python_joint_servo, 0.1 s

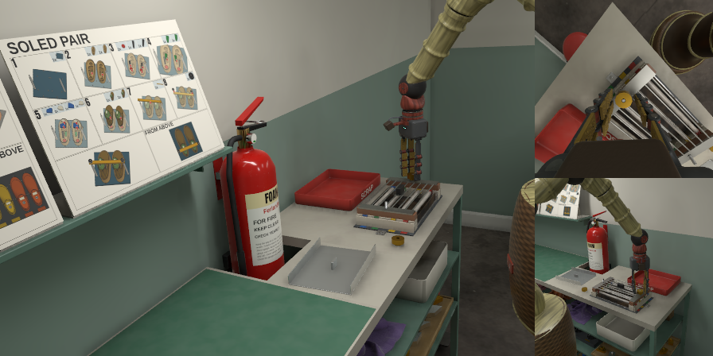R joints 43 15 35 92 0 37 109, 430 -376 87, 0 -1 -100, -47 88 -1, 44. Torso joints 210. Base. Camera 462 1263 645, 25 -91 -32, -97 -23 -9
arm.servo_j([0.755, 0.264, 0.614, 1.605, -0.004, 0.648, 1.896])
arm.gripper.move(0.044)
torso.move(0.210)
base.move(0.000, 0.000, 0.000)

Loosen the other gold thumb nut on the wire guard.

arm.servo_j([0.757, 0.261, 0.616, 1.607, -0.001, 0.644, 2.442])
arm.gripper.move(0.023)
